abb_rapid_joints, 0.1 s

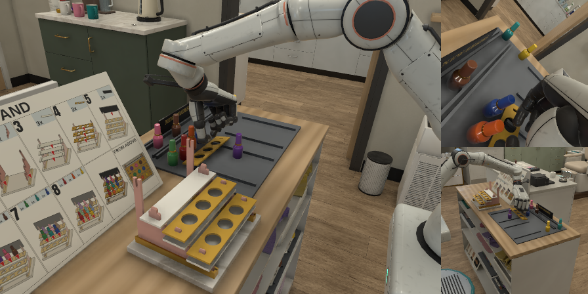R joints 0 42 72 -64 95 69, 690 -119 39, -19 4 -98, -1 -100 -4, 6, tips 24 46 155, 25 87 156, 9 62 106, -14 57 94, -30 55 84. Torso joints 450. Base. Camera 299 673 509, 36 -79 -49, -90 -44 4
MoveAbsJ [-0.4,42.2,71.7,-64.1,95.4,69.4], vmax, fine, tool0;
g_MoveTo 6.4;
Set_thumb [24.2,46.5,154.6];
Set_index [25.3,86.9,156.3];
Set_middle [9.2,61.5,105.5];
Set_ring [-13.8,57.1,94.0];
Set_little [-29.9,55.4,84.3];
Set_torso [450.0];
Set_base [0.0,0.0,0.0];

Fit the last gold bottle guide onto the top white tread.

MoveAbsJ [-0.4,42.9,71.9,-64.1,95.0,70.3], vmax, fine, tool0;
Set_thumb [24.2,45.9,154.6];
Set_index [25.2,86.9,156.3];
Set_middle [8.2,61.7,105.3];
Set_ring [-13.9,57.1,93.2];
Set_little [-30.4,55.3,83.9];
Set_base [-0.1,-0.1,0.0];
